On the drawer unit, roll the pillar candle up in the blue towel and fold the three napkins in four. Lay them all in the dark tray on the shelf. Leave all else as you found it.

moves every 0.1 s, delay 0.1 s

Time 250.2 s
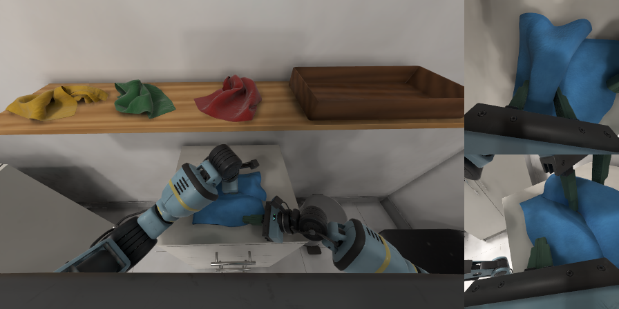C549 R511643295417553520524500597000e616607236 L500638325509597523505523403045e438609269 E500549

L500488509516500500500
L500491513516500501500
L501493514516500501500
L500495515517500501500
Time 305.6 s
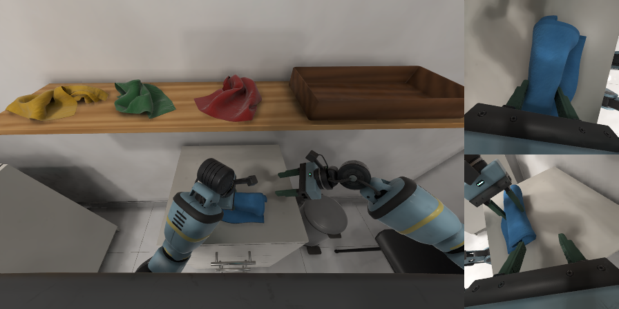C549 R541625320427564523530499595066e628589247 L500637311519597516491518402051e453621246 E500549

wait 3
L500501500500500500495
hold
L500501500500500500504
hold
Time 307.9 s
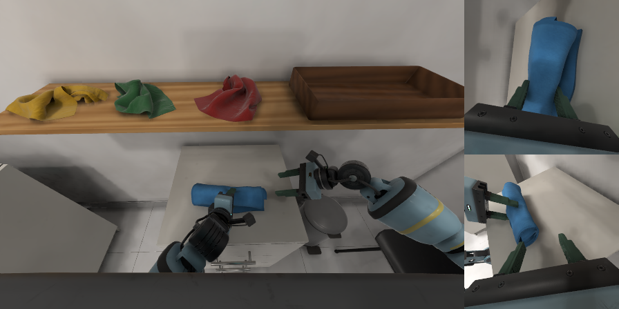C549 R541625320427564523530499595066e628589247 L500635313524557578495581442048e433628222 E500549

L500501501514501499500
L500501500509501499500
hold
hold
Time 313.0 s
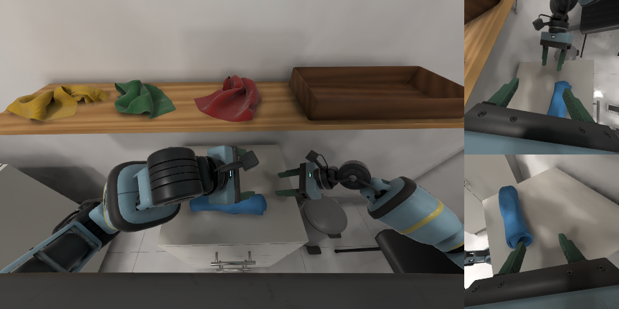C549 R541625321427564523530499595066e628589247 L511586305558566547506554416088e418597278 E500549

L488478494492497500500e481455521
L486478494492496501500e481454518
L485479493491495502500e482454514
L484479492492494502500e482454510
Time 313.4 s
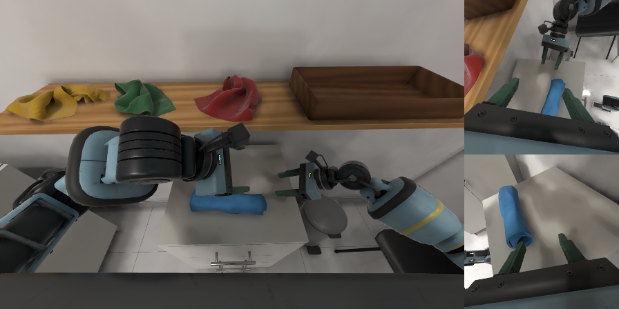C549 R541625320427564523530500595066e628589247 L505575302555572542511543410088e408572289 E500549

L483480492492493501500e482456506
L483481491492493501500e483457502
L483481490492492502500e485459500
L483482490493492502500e486461497
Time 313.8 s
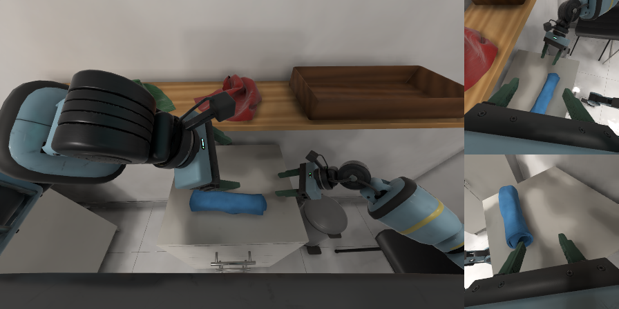C549 R541625321427564523530499595066e628589247 L498566299550578538521532408088e401553290 E500549

L483484490493491502500e486466496
L484484490494491501500e488467494
L486486490494492501500e488471493
L487487490495492500500e491475492
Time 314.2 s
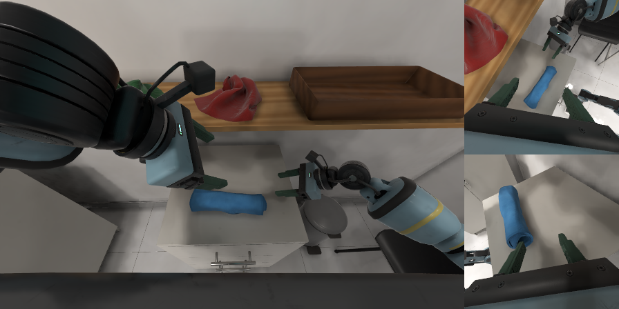C549 R541625320427564523530500595066e628589246 L490558294543582537533524409088e395539287 E500549

L488488491495492500500e492478492
L490490492496493500500e492480492
L492491493496495500500e494482492
L493493494497496501500e494486494
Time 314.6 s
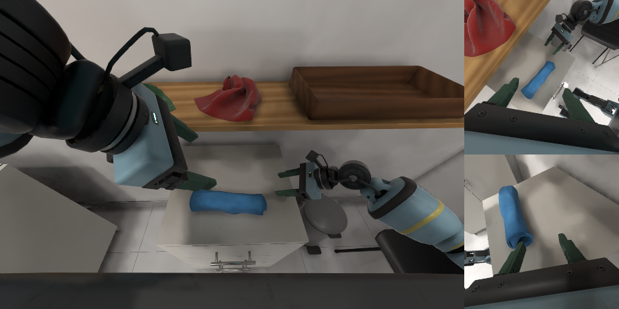C549 R541625321427564523530499595066e628589247 L486554290539585536543518411088e392531284 E500549

L494495496498496500500e496490495
L496496497499497500500e497493496
L498498498
L499499499
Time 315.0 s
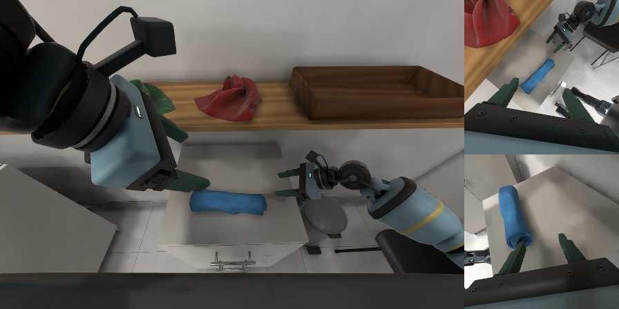C549 R541625320427564523530499595066e628589247 L484552288537586535547515413088e391527282 E500549

hold
hold
R490500496499496495505 L497494514501496501494
R481499492498493489510 L493488527503492503500
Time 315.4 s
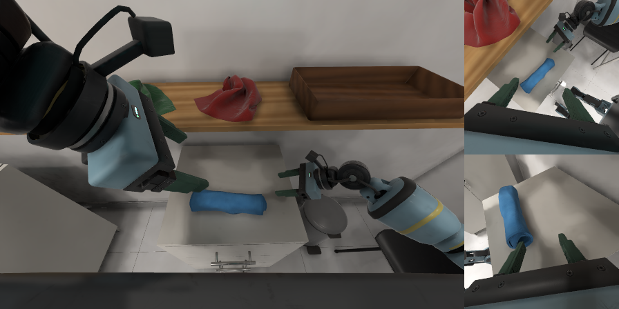C549 R541625321427564523530499595066e628589247 L483552288537586535547515413088e391527282 E500549

R477498492497492487500 L491486533504491503500
R478498492497492487505 L491485532505491503495
R478498491498491487500 L491485532505491503500
R478498491498491487505 L492485532505491503495
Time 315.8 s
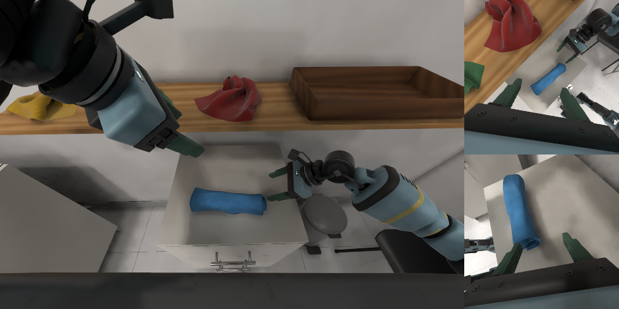C549 R532625317437576513519499598081e622590257 L480546301529585544557522421077e392525282 E500549

R478498491498492487500 L491486532505490503500
R479498492498493488500 L491486532505490503495
R479500494498495493500 L493492533503490501500e506493501
R478502496 L495498534501489500500
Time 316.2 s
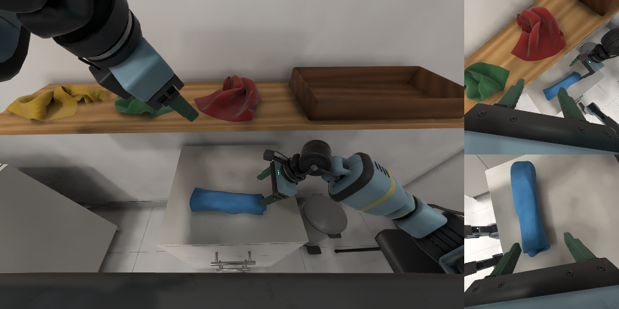C549 R523624313451587504506499600086e612590268 L476540315518583553566530431067e394522283 E500549

R478504496 L496501535500488499500
R478504497 L496501535500488499500
R478504496 L496502534500488499500
R478503496 L496501534500488499500
